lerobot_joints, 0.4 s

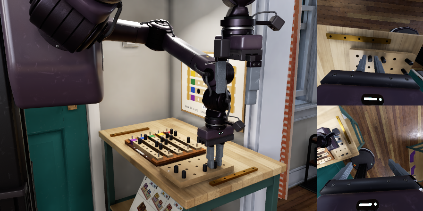R joints -41 134 58 123 -77 30 161, 399 -194 1131, 0 0 -100, 0 -100 0, 110. L joints 85 12 -111 80 -67 -1 -97, 479 28 857, 0 0 -100, -97 -25 0, 23. Torso joints 789. Base. Camera 69 -727 1252, 28 93 -24, 96 -29 -1
{"right_j1.pos": -41.0, "right_j2.pos": 134.0, "right_j3.pos": 58.4, "right_j4.pos": 123.1, "right_j5.pos": -77.4, "right_j6.pos": 30.1, "right_j7.pos": 161.2, "right_grip.pos": 100, "left_j1.pos": 84.7, "left_j2.pos": 12.0, "left_j3.pos": -111.4, "left_j4.pos": 80.1, "left_j5.pos": -66.7, "left_j6.pos": -1.4, "left_j7.pos": -96.9, "left_grip.pos": 21, "t1.pos": 789.0, "forward.pos": 0.0, "left.pos": 0.0, "turn_left.pos": 0.0}

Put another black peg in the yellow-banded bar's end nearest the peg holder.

{"right_j1.pos": -41.0, "right_j2.pos": 134.0, "right_j3.pos": 58.4, "right_j4.pos": 123.1, "right_j5.pos": -77.4, "right_j6.pos": 30.1, "right_j7.pos": 161.2, "right_grip.pos": 100, "left_j1.pos": 84.7, "left_j2.pos": 12.0, "left_j3.pos": -111.4, "left_j4.pos": 80.1, "left_j5.pos": -66.7, "left_j6.pos": -1.4, "left_j7.pos": -96.9, "left_grip.pos": 5, "t1.pos": 789.0, "forward.pos": 0.0, "left.pos": 0.0, "turn_left.pos": 0.0}
